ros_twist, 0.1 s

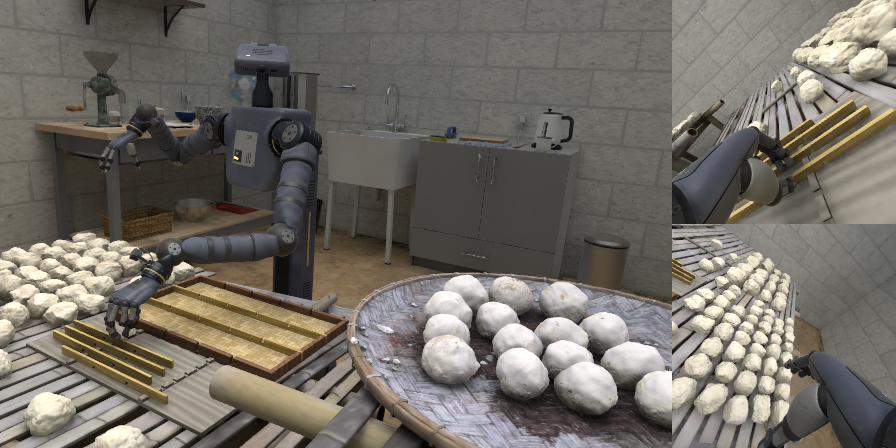R 382 -364 321, 0 0 -100, 100 0 0, 96, tips 15 -12 123, 21 106 124, 4 106 125, -13 107 122, -28 104 102. L 684 306 49, 23 6 -97, -93 -27 -24, 12, tips 15 -33 125, 24 -60 125, 7 -60 125, -10 -40 66, -21 -39 60. Base. Camera 1132 1427 623, -70 -67 -25, -71 71 6

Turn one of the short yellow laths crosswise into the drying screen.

right_twist: {linear: {x: 0.000, y: 0.000, z: 0.000}, angular: {x: 0.00, y: 0.00, z: 0.00}}
right_gripper: {position: 0.096}
right_thumb: {thumb_x: 0.000, thumb_y: 0.000, thumb_z: 0.000}
right_index: {index_x: 0.000, index_y: 0.000, index_z: 0.000}
right_middle: {middle_x: 0.000, middle_y: 0.000, middle_z: 0.000}
right_ring: {ring_x: 0.000, ring_y: 0.000, ring_z: 0.000}
right_little: {little_x: 0.000, little_y: 0.000, little_z: 0.000}
left_twist: {linear: {x: 0.000, y: 0.002, z: -0.050}, angular: {x: 0.00, y: 0.00, z: 0.00}}
left_gripper: {position: 0.012}
left_thumb: {thumb_x: 0.000, thumb_y: 0.000, thumb_z: 0.000}
left_index: {index_x: 0.000, index_y: 0.000, index_z: 0.000}
left_middle: {middle_x: 0.000, middle_y: 0.000, middle_z: 0.000}
left_ring: {ring_x: 0.000, ring_y: 0.000, ring_z: 0.000}
left_little: {little_x: 0.000, little_y: 0.000, little_z: 0.000}
cmd_vel: {linear: {x: 0.000, y: 0.000}, angular: {z: 0.00}}
